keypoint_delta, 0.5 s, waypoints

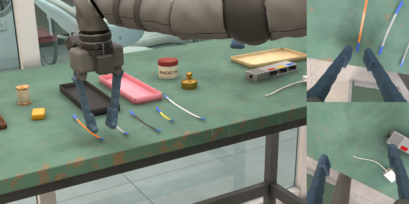R 218 284 1288, 0 100 0, 34 0 94, 124. L -121 385 983, 0 100 0, 87 0 49, 25. Camera 429, -1 33 94, 100 4 0

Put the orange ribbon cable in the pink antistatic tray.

R500500500 L500529500488501495509501506
